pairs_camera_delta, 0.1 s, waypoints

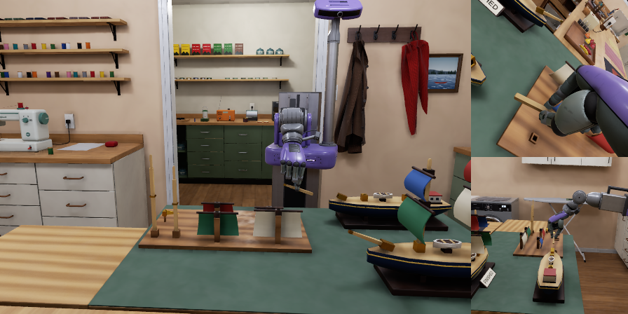R 190 90 1005, -4 98 20, -5 20 -98, 0, tips 16 44 122, 16 61 122, 6 35 74, -8 29 64, -17 31 56. Base. Camera 406, 0 -98 -20

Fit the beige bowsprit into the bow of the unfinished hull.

position x=+56 y=-5 z=-5 rotation rx=-0.1 ry=+0.2 rz=-1.0 grip=+1 thumb thumb_x=+1 thumb_y=+16 thumb_z=-7 index index_x=+2 index_y=-12 index_z=-3 middle middle_x=+1 middle_y=-2 middle_z=-2 ring ring_x=+0 ring_y=-1 ring_z=+1 little little_x=+1 little_y=+0 little_z=+2 | base forward=+0 left=+0 turn_left=+0.0
